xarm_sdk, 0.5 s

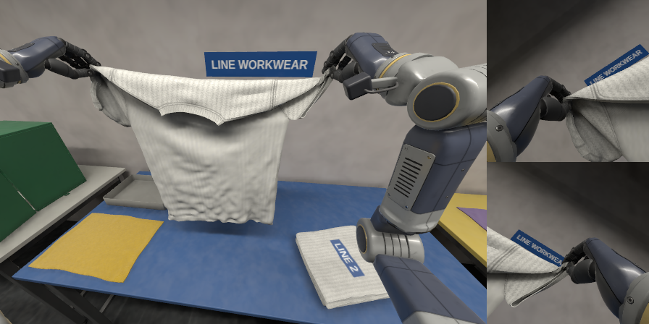R 574 -144 732, 88 24 -42, 40 11 91, 0, tips 11 52 119, 21 58 126, 3 61 126, -12 53 122, -28 54 109. L 576 458 731, 85 -18 -50, -49 10 -87, 0, tips 17 -53 119, 23 -62 127, 4 -56 125, -13 -50 122, -27 -53 109. Base. Head 6 30. Camera 124 11 746, 86 9 -50, 10 -99 0
right.set_servo_cartesian([574.0, -143.6, 732.1, 114.8, 0.0, 105.2])
right.set_gripper_position(0)
right.move_thumb(11.0, 52.5, 118.5)
right.move_index(21.2, 58.1, 125.6)
right.move_middle(3.2, 61.0, 125.9)
right.move_ring(-12.4, 53.0, 121.6)
right.move_little(-27.9, 54.2, 109.2)
left.set_servo_cartesian([575.8, 457.6, 730.7, -119.9, -0.2, -102.2])
left.set_gripper_position(0)
left.move_thumb(17.4, -53.0, 118.8)
left.move_index(22.9, -61.7, 126.9)
left.move_middle(4.4, -56.3, 124.7)
left.move_ring(-12.6, -50.5, 121.6)
left.move_little(-27.5, -52.6, 109.3)
base.move(0.0, 0.0, 0.0)
head.move(6.0, 30.1)

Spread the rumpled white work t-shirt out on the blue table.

right.set_servo_cartesian([573.8, -144.1, 732.4, 114.7, 0.0, 105.2])
right.move_thumb(20.8, 78.9, 100.8)
right.move_index(19.7, 33.0, 113.5)
right.move_middle(4.8, 47.7, 119.6)
right.move_ring(-12.1, 52.5, 121.2)
left.set_servo_cartesian([574.7, 456.8, 731.6, -119.8, -0.2, -102.2])
left.move_thumb(20.9, -78.9, 101.1)
left.move_index(19.2, -31.8, 113.1)
left.move_middle(5.0, -45.0, 118.6)
left.move_ring(-12.6, -50.4, 121.6)
left.move_little(-27.4, -52.6, 109.3)
base.move(0.0, 0.1, 0.0)
